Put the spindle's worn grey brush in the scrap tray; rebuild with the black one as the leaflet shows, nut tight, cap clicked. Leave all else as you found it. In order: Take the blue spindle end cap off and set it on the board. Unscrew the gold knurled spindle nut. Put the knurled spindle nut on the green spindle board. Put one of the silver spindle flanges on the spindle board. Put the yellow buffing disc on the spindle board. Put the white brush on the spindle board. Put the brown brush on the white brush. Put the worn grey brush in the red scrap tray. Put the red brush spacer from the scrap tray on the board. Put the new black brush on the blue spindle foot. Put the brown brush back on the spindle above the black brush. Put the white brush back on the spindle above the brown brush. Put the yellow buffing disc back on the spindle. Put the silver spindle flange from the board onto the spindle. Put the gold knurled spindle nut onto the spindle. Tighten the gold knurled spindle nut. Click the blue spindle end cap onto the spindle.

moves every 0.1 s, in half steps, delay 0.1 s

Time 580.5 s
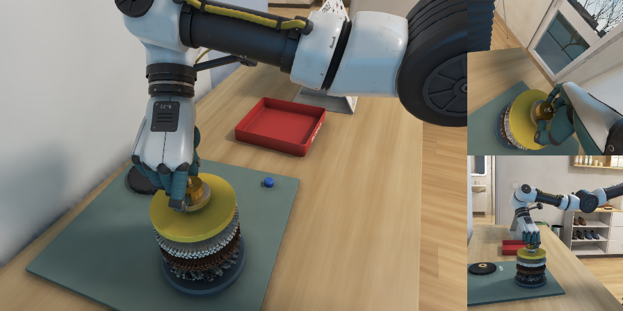C538 R479574323500600501487501401025t517519607i517573608m506545563r490542556l478542551e549525311

R504494497499546502500t500501499i499501499m500500506r500498505l500499504
R503496499500550500500m500500506l500499503
R503496499500568500500i500499500m500500505r500500502l500500502
R503498499499590502500m500500504r500500502
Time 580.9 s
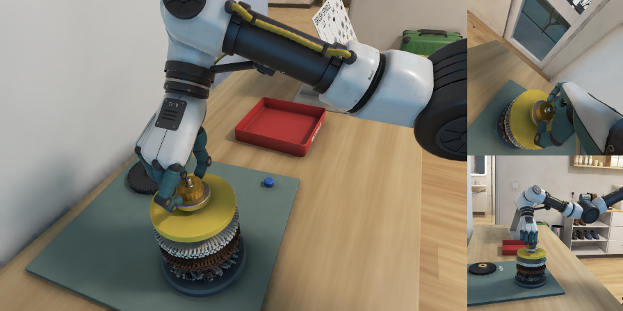C538 R479574324500600501455501411028t516518606i516576607m506544570r490540562l478540555e559539315

R504496497499602502500r500500502l501500502
R504496497499608502500r500500502
R502496496499610502500r500500502l500500502
R502498496499612502500r500500502l500500502
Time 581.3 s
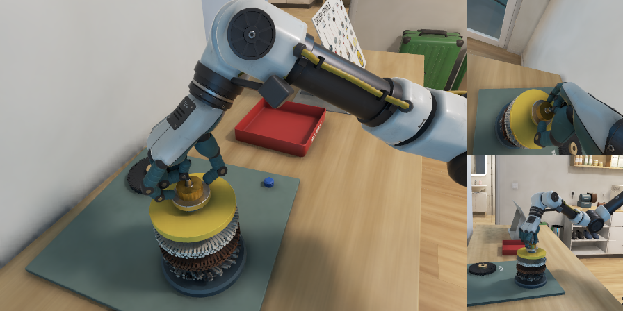C538 R480574324500600501408500461027t516518606i516576608m506544574r490540564l479539557e573553315

R504498497500612500500
R503498499500612500500
R503496499501610498500
R504496497501612498500
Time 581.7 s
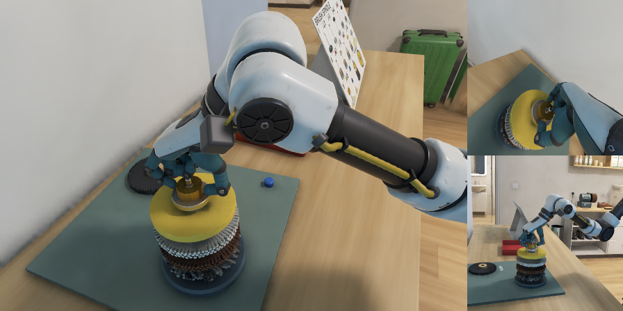C538 R480574324499600499408499538027t516518606i516576608m506544574r490540566l478539559e573560299

R503496495501612498500
R503498495501612498500
R503496495501612498500
R503496495501612498500
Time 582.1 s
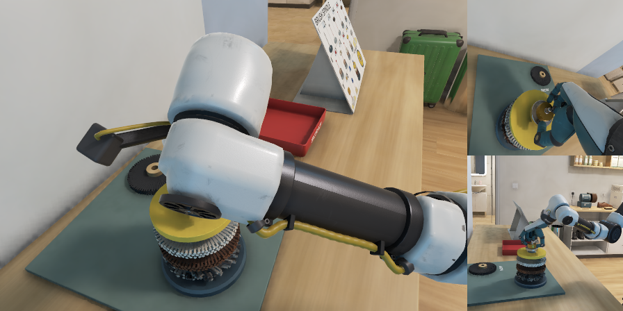C538 R480574324499600499462500593027t516518606i516576608m506544574r490540566l478539559e563556285

R503494495501604498500
R502494496501592498500
R502494496501574498500
R504494497499542497500
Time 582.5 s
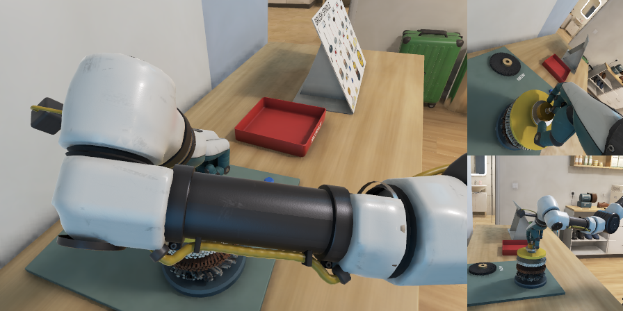C538 R480574323499600500534500594027t516518606i516576608m506544574r490540566l478539559e550541282

hold
R504496497500502500500
hold
hold
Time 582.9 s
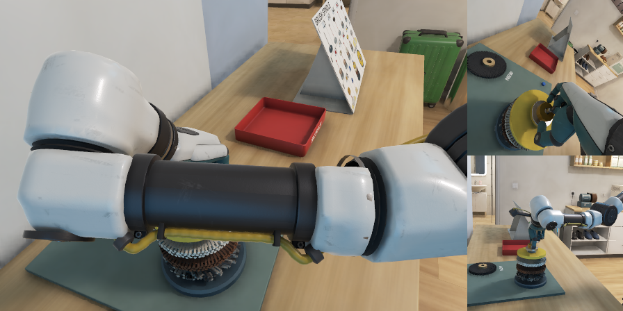C538 R480574323500600500551500586027t516518606i516576608m506544574r490540566l478539559e545534282

Rt500502500i500496500
R504496497500498500500t500504500i500495500
Ri500495500
Rt501503500i501495500
Rt500498500i500499500
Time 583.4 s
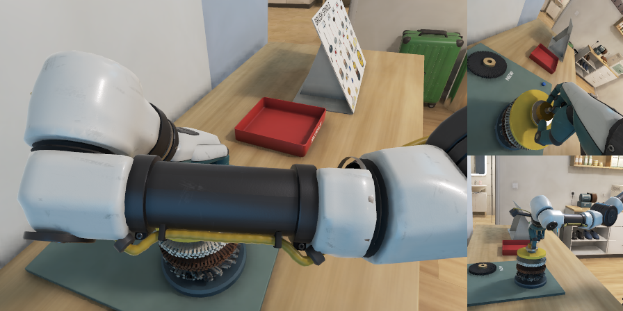C538 R480574323500600500551500586022t516521606i517571608m506544574r490540566l478539559e546534282

R501498498500494500500t500502499i501497498m500500499r500500499
R501498498500466500500t500506499i501493497m500500497r500500497l500500498
R501496498500434500500t500509498i501491496l501500497
R503496499500414500500t500505499i501494498m500500497r500500497
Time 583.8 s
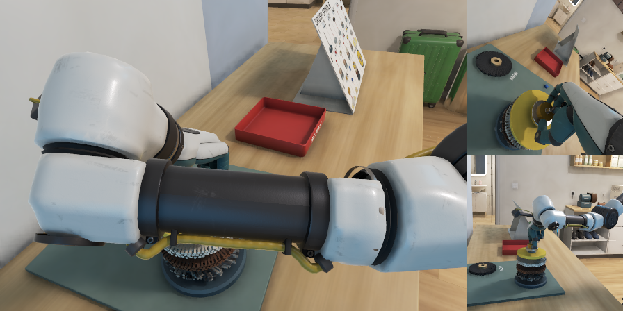C538 R480574323500600500536500593020t516522606i517570607m506544572r490540564l478540558e547537282

R503496499500400500500i501493498m500500497r500500497l501501498
R503496499502392501500m500500497r500500497l501500498
R501496498502390501500t500505498m500500497r500500497l500500498
R500496500502388501500t500506498i501491497m500500497r500500497l500500498
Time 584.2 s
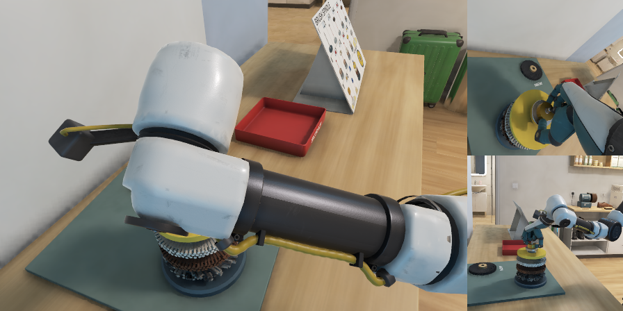C538 R480574324500600500466500594020t517522606i517570607m506544569r490540561l479540555e561553283

R500498500500388500500m500500497l500500498
R501498498500390500500m500500497r500501498l500501498
R499498497500388500500m500500497l500501498
R499498497500388500500
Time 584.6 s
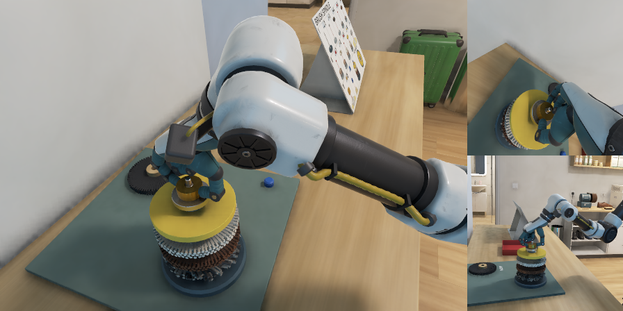C538 R480574324500600500409500542020t516522606i517570607m506544565r490540558l479540552e572560296

R500498496500388500500m500501498r499501499l500501499
R500498496500388500500
R500498496498388499500
R500498496498392499500t501506498r500502499
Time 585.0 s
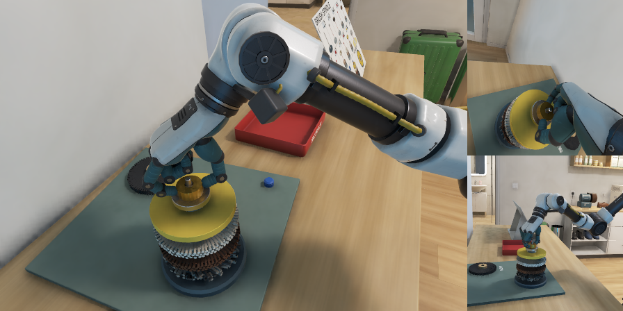C538 R480574324500600501407501464020t516523606i517570607m506545562r490541557l478542551e574555313

R502498496498398499500
R502498496499404502500
R502498496499424502500
R503498495500444500500
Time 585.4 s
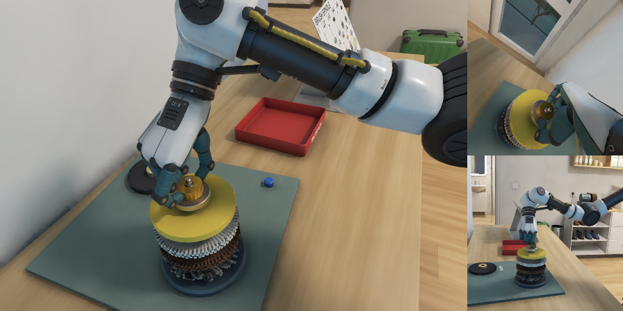C538 R479574324500600500453500412020t517522606i517570607m506545562r490543556l478542551e561541316

R503498495500456500500
R502498496500458500500
R504498497500460500500
R504498495502474501500
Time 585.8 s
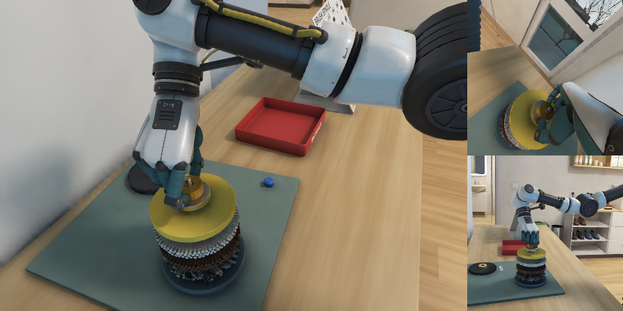C538 R479574323500600499484499401020t517522606i517570607m506545562r490543556l478542551e551528312

hold
hold
Rt499505499i501494498
Rt500502499i501498499
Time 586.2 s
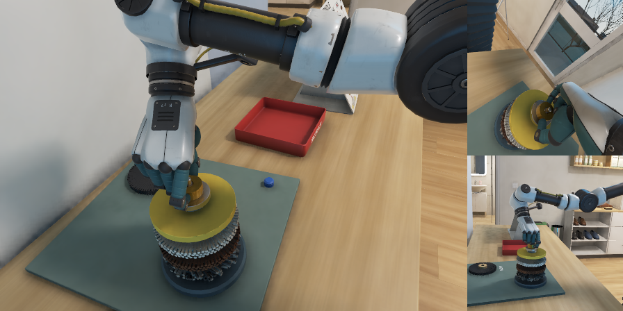C538 R479574323499600500492500400020t517522606i517570607m506545562r490543556l478542551e548522311

Rt500499500i500501500
R504498497501504498500t500496500i500503500
R504498497501520498500t498495500i499504500
R503498499502536501500
R504496500502542501500t500498500
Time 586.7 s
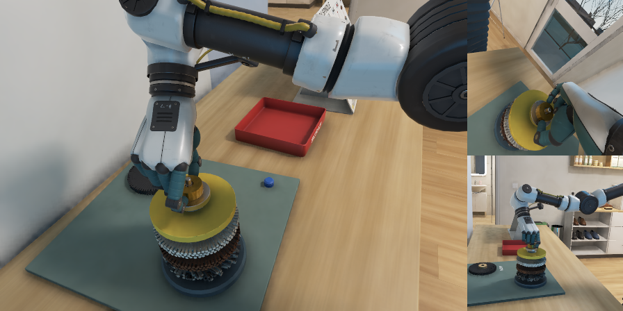C538 R479574323500600500483500401026t516518606i517574607m506545562r490543556l478542551e549525311

R504494500500544500500t501500500i500502500m500499505r500500503l500500502
R503496499499548502500i500501500m500499506r500499504l500499503
R503498499499568502500t500501500m500500506r500498507l501497504
R503496499500588500500m500500506l501498505
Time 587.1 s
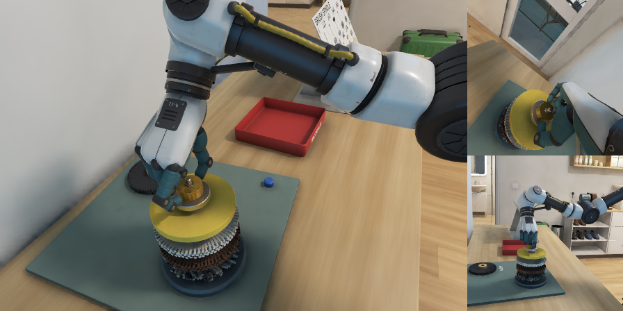C538 R479574323500600500451500413027t517518606i516576607m506544567r490542559l478541553e559538315

R505496498500602500500m500500505r500500503l500500503
R504496497499608502500m500499504r500500502l500500503
R504498497499610502500r500500502
R502498496499612502500m500500501
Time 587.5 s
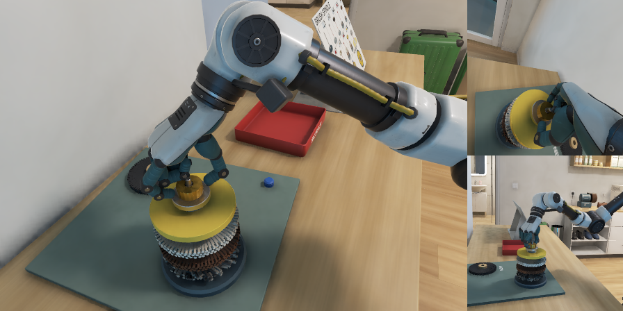C538 R480574324500600500405500468026t517518606i516576607m506544573r490541564l478540558e573552315

R502498496500612500500m500500501r500499501l500500501
R503496499500612500500r500499501
R503496499501612498500
R504498497501614498500
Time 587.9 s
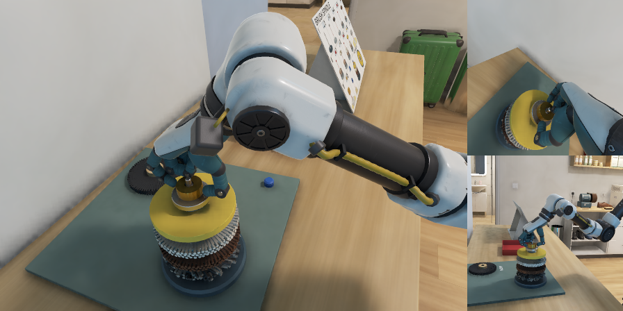C538 R480574324499600499411499545026t517518606i516576607m506543574r490540566l478539559e574560300

R503498495501610498500
R503498495502612496500
R503496495502612496500
R503496495501612498500
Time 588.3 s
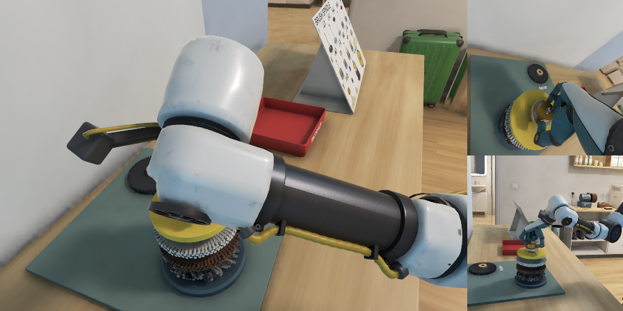C538 R480574324499600499471501596026t517518606i516576607m506543574r490540566l478539559e564556285

R502496496501602498500
R504494497501590498500
R504494497501576498500
R504494495500548500500
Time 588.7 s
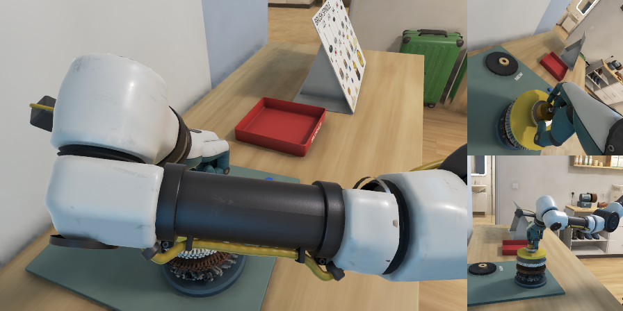C538 R480574323499600500539500592026t517518606i516576607m506543574r490540566l478539559e550541282

R504494497
hold
hold
Ri500499500
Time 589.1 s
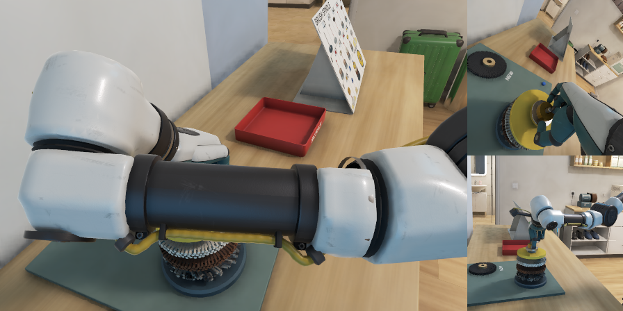C538 R480574323499600500551500586026t517518606i516576607m506543574r490540566l478539559e546534282

Rt500505500i500495500
R501496498499498497500
Ri500495500
Rt500498500i500499500
Rt500501499i501496499m500500499r500500499
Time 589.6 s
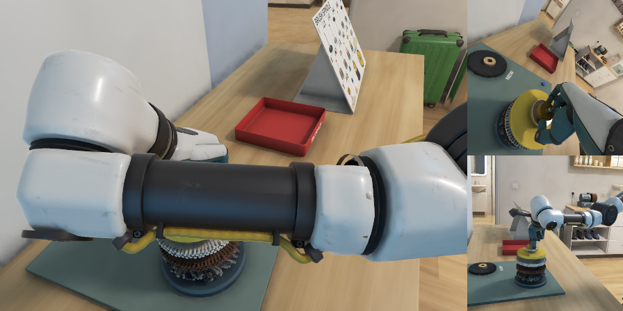C538 R480574323501600500550500586021t516521607i517572608m506543574r490540566l478539559e545533282

R504496497502494501500t500505498i501493497m500500497r500500497l501500497
R503496499502466501500t501509498i502491497
R501496498499436502500i501492497m500500497r500500497
R503496499499414502500t501509498i502490497m500500497r500500497l501501498
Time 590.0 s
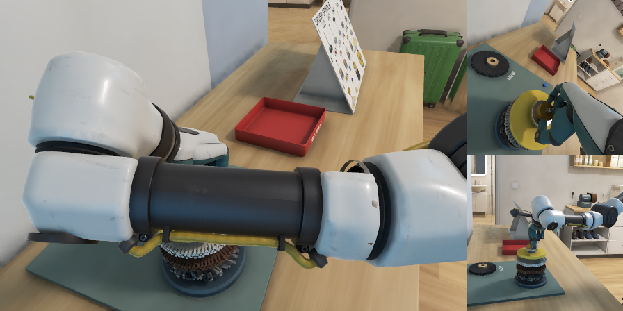C538 R480574323500600500542500591020t517522606i517570607m506544572r490540563l479539557e547537282

R503496499500400500500m500500497l501501498
R501496498500390500500t500509497m500500497r500500497l500500498
R500496500500390500500m500500497r500500497l500500498
R501496498502388501500
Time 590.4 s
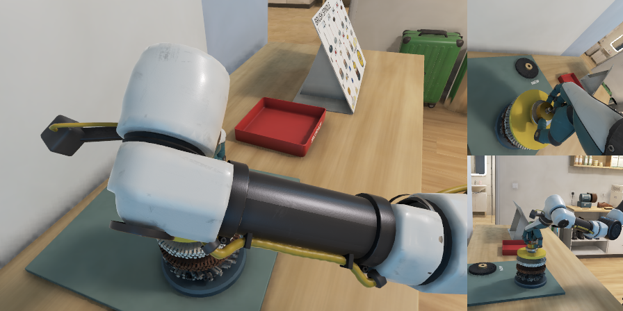C538 R480574324500600499476501597019t517522607i517570608m506544568r490540561l479540555e560553284

R501496498502390501500m500500497r500501498l500501498
R499496497500388500500
R499496497500388500500
R499496497500386500500m500501498r500501499l500501499
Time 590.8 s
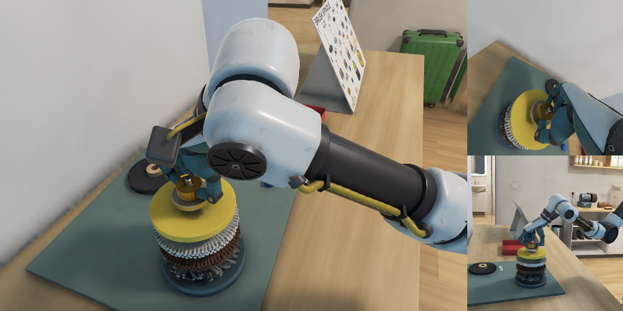C538 R480574324500600500414500551019t517523607i517570608m506544565r490541558l479541552e571560295

R500498496498388499500
R500498496498388499500
R502498496498388499500r499501499
R502496496498392499500
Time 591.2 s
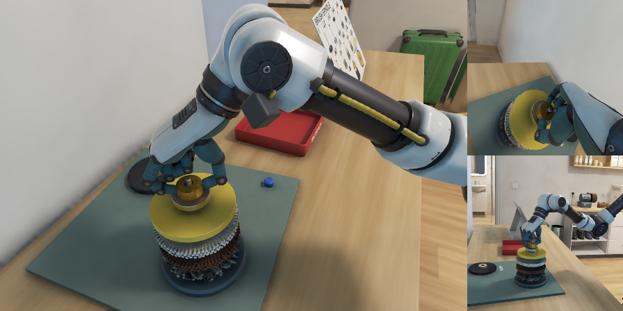C538 R480574324500600501404501474020t517523607i517570608m506545563r490541557l478542551e574554313

R502496496498398499500
R502496496498408499500
R503496495500428500500
R502496496499446502500
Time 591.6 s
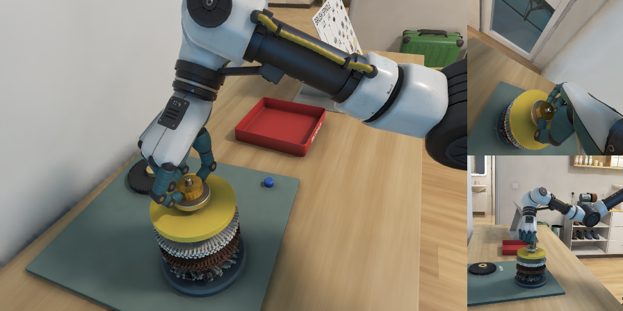C538 R479574324501600500446500416020t518523607i517570608m506545563r490542556l478542551e561541316

R504496497500456500500
R504496497502458501500
R504496497502460501500
R504496495500470500500
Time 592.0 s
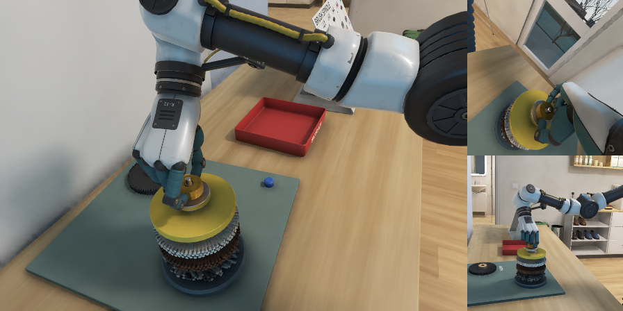C538 R479574323500600500478500402020t518523606i517570608m506545563r490542556l478542551e551529313

hold
hold
R504496497502500501500
hold
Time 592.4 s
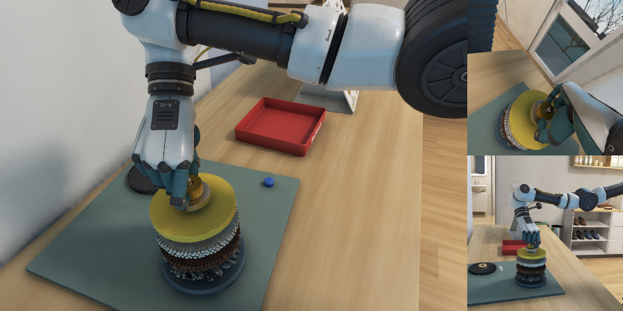C538 R479574323500600499492499400020t518523606i517570608m506545563r490542556l478542551e547521311

hold
Rt499506498i501493497
R504496497500502500500t500501500i500498500
Rt500498500i500501500
R504496497500504500500t500496500i500504500
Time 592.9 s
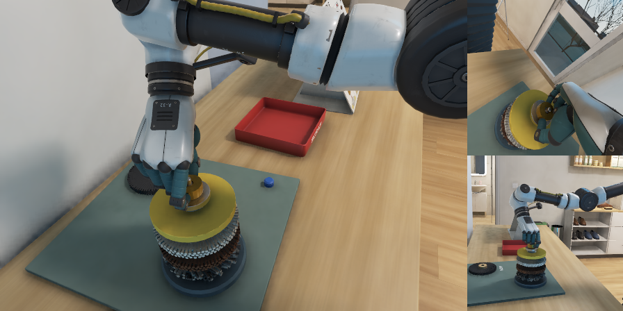C538 R479574323500600500491500400020t518522607i517571608m506545563r490542556l478542551e547521311

R504498497500516500500t498495500i500505499
R505498498502532501500i500504500
R505496498500542500500t499499500i499502500m500499504r500499502l500499501
R505494498500542500500i499501500m500500506r500498506l501498505
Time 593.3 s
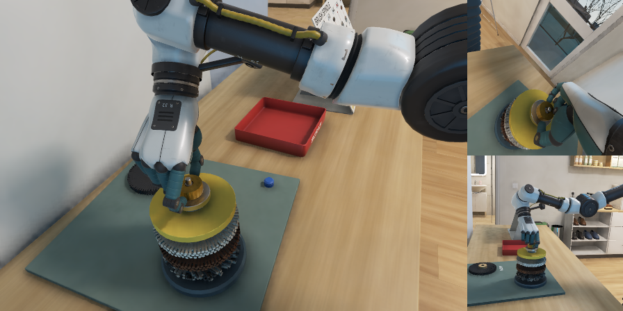C538 R479574323500600500476500403028t516517607i517575608m506545563r490542556l478542551e551529312

R503496499500544500500m500500506r500499506l500499503
R502498496500560500500m500500506r500500503l500499502
R504498497500580500500m500499505r500500502l501498503
R505496498500596500500r500499503
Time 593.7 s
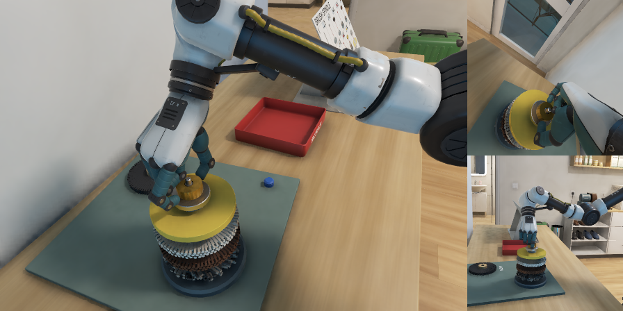C538 R479574324501600500441501419027t517518607i516576608m506544571r490541562l478540555e561540316

R505496498499606502500m500500502
R504496497499610502500r500500502l500500501
R502498496500610500500r500501502l500501501
R501496498500612500500
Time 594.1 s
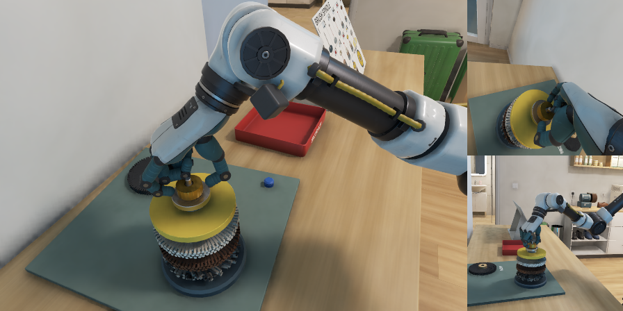C538 R480574324500600500402500482027t517518607i516576608m506544574r490540565l479538558e574554314

R501498498500612500500r500500501l500501501
R504498497503612499500
R504498497503612499500
R504496497501612498500
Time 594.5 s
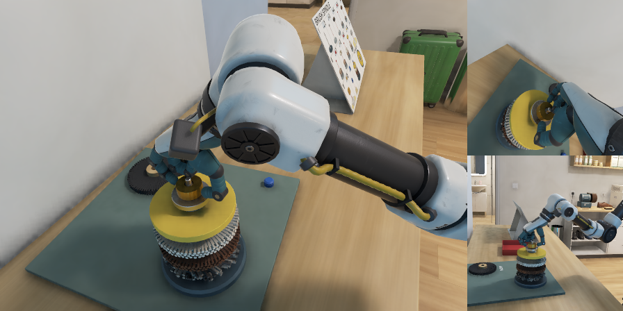C538 R480574324499600499418500558027t517518607i516576608m506544574r490540566l479539559e572560297

R502496496502610496500
R503496495502610496500
R503496495502612496500
R503496495501606498500
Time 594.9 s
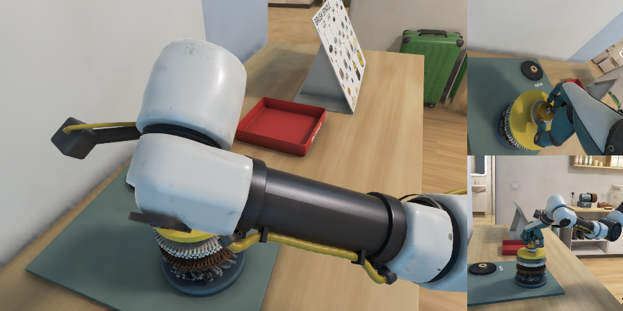C538 R480574324499600499483501599027t517518607i516576608m506544574r490540566l479539559e561554284

R503494495501596498500
R503496495501584498500
R504494497501556498500
R504494497500524500500
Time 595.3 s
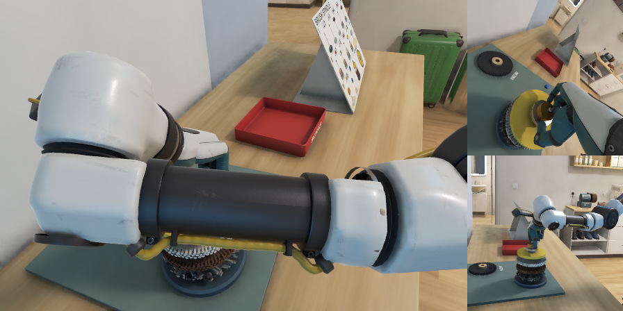C538 R480574323500600500547500588027t517518607i516576608m506544574r490540566l479539559e548537282

hold
R504494497500500500500
hold
R501496498
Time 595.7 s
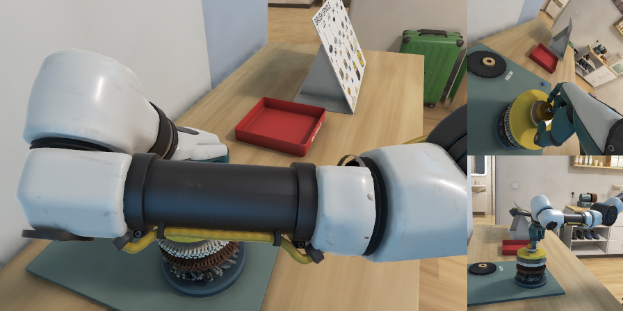C538 R481574323500600500551500586027t517518607i516576608m506544574r490540566l479539559e545534282

hold
hold
Rt500505500i500495500
hold
Ri500495500
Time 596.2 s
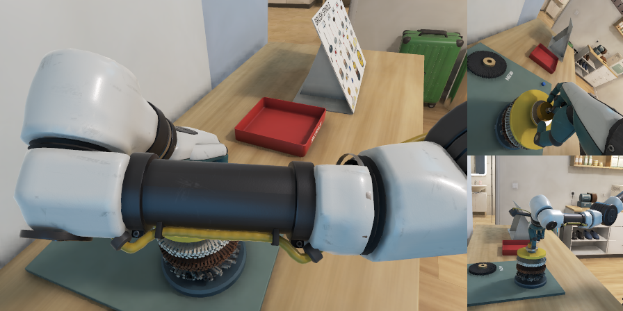C538 R480574323500600500551500586026t517519607i516575608m506544574r490540566l479539559e545533282

Ri500495500
Rt500497500i500499500
R503496499500494500500t500501499i501496499m500500499r500500499l500500499
R501496498499464502500t500506498i501494497m500500497r500500497l501500497
R501496498499434502500t500508497i501491496
